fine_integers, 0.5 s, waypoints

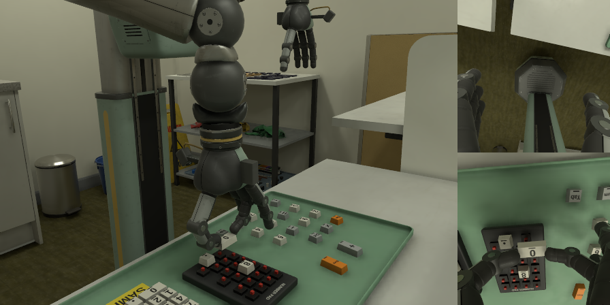R 515 -443 45, 2 2 -100, 12 99 2, 28, tips 0 -25 129, 23 82 143, 0 21 130, -23 82 143. L 399 95 276, 0 0 -100, 0 -100 0, 126, tips 0 76 145, 23 -74 147, 0 -74 147, -23 -74 147. Base. Camera 799 -882 327, -51 81 -27, 85 53 -2
51548,-44300,4490,1937,31202,319,2809,0,-2526,12890,2303,8219,14281,0,2053,13046,-2303,8234,14300,39880,9504,27629,-31393,-4,26,12610,0,7575,14486,2303,-7407,14653,0,-7407,14654,-2303,-7407,14654,0,0,0

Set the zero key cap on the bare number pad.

50830,-45252,4293,1946,31234,305,1328,0,-2194,12710,2303,8230,14272,0,1504,12835,-2303,8225,14307,39927,9528,27616,-31404,-11,15,12610,0,7575,14486,2303,-7407,14654,0,-7407,14654,-2303,-7407,14654,4,10,3
